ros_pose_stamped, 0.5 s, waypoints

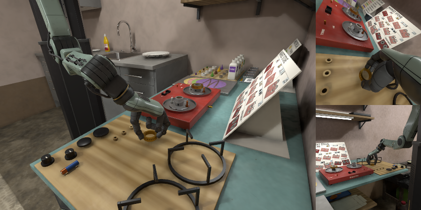R 545 338 47, 1 0 -100, -3 100 0, 41, tips 20 25 149, 31 86 150, 8 84 150, -13 51 68. Base. Camera 1005 258 373, -88 21 -43, 26 97 -4
pose: {position: {x: 0.5450, y: 0.3375, z: 0.0471}, orientation: {x: -0.013, y: 1.000, z: -0.001, w: 0.003}}
gripper: {position: 0.0406}
thumb: {thumb_x: 0.0195, thumb_y: 0.0255, thumb_z: 0.1488}
index: {index_x: 0.0310, index_y: 0.0859, index_z: 0.1502}
middle: {middle_x: 0.0082, middle_y: 0.0844, middle_z: 0.1501}
ring: {ring_x: -0.0135, ring_y: 0.0505, ring_z: 0.0683}
base: {forward: 0.0000, left: 0.0000, turn_left: 0.000}

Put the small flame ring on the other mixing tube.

pose: {position: {x: 0.5435, y: 0.3388, z: 0.0550}, orientation: {x: -0.017, y: 1.000, z: -0.001, w: 0.002}}
gripper: {position: 0.0256}
thumb: {thumb_x: 0.0206, thumb_y: 0.0417, thumb_z: 0.1457}
index: {index_x: 0.0297, index_y: 0.0769, index_z: 0.1483}
middle: {middle_x: 0.0081, middle_y: 0.0764, middle_z: 0.1478}
ring: {ring_x: -0.0135, ring_y: 0.0510, ring_z: 0.0679}
base: {forward: -0.0001, left: 0.0000, turn_left: 0.000}
